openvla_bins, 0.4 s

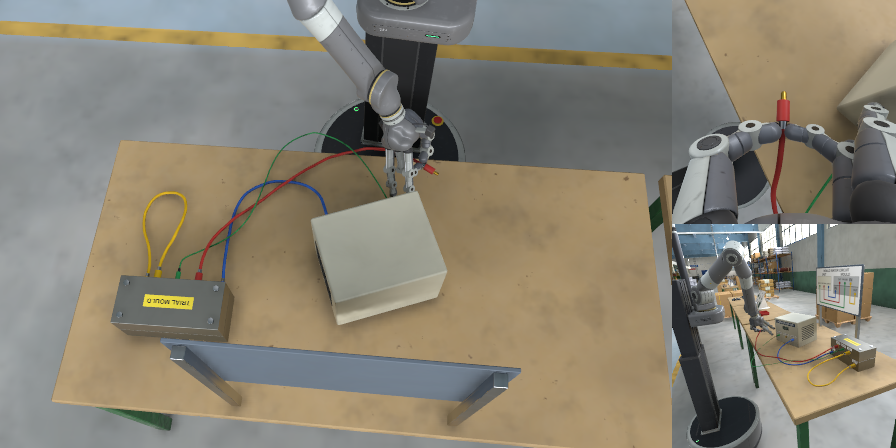R 226 -157 1654, 46 61 64, -57 76 -31, 3, tips 0 -16 159, 30 108 170, 0 11 161, -30 101 174. Base. Camera 2408, -3 -40 -91

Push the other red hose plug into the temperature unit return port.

78 135 115 132 148 180 0 128 130 126 128 127 129 128 126 126 128 127 128 128 128 128
